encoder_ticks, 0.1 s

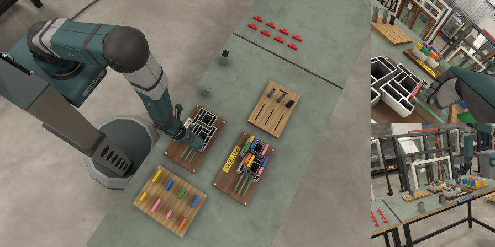R joints 86 57 119 -34 6, 114 -491 947, 6 -4 -100, 0 -100 4, 4, tips 14 37 124, 21 56 125, 4 56 125. Torso joints 862. Base. Camera -140 -581 1960, 29 16 -94, 52 -85 2
3024,2693,3397,1656,2111,4,14,37,124,21,56,125,4,56,125,862,0,0,2048

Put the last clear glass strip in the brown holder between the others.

3026,2678,3393,1695,2121,13,15,33,124,21,60,125,4,60,125,861,0,0,2048
